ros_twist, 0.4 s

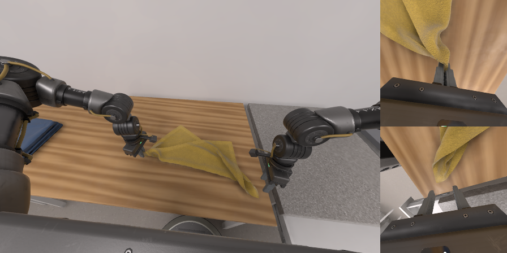R 326 -280 204, -21 1 -98, 96 -21 -20, 44. L 425 270 180, 0 0 -100, -98 20 0, 3. Base. Head 5 48. Camera 129 7 738, 67 6 -74, 9 -100 0

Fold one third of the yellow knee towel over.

right_twist: {linear: {x: 0.035, y: 0.009, z: 0.047}, angular: {x: -0.02, y: -0.03, z: -0.11}}
right_gripper: {position: 0.044}
left_twist: {linear: {x: 0.000, y: 0.000, z: 0.000}, angular: {x: 0.00, y: 0.00, z: 0.00}}
left_gripper: {position: 0.000}
cmd_vel: {linear: {x: 0.000, y: 0.000}, angular: {z: 0.000}}
head: {pan: 0.00, tilt: 0.00}
